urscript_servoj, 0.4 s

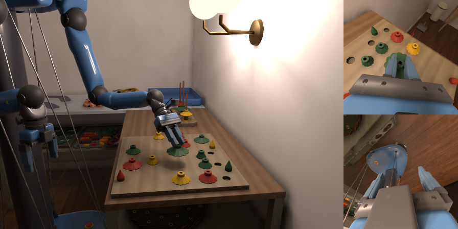R joints 5 -38 143 0 -105 0, 202 -227 891, 0 0 -100, -8 -100 0, 94. L joints -14 12 88 26 -57 146, 627 -3 908, 57 -52 -64, -67 -74 0, 23. Torso joints 713. Base. Camera 794 -829 1276, -22 93 -29, 97 23 1
servoj([0.0883, -0.6622, 2.4947, -0.0033, -1.8350, -0.0052]) # right
rq_move(0) # right
servoj([-0.2419, 0.2158, 1.5354, 0.4532, -0.9893, 2.5504]) # left
rq_move(193) # left
set_torso([0.713])
set_base([0.000, 0.000, 0.0000])

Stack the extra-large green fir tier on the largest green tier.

servoj([0.0858, -0.6633, 2.4954, -0.0036, -1.8344, -0.0027]) # right
servoj([-0.1583, 0.1510, 1.6800, 0.4273, -1.0597, 2.5971]) # left
rq_move(255) # left
set_base([0.000, 0.000, -0.0001])
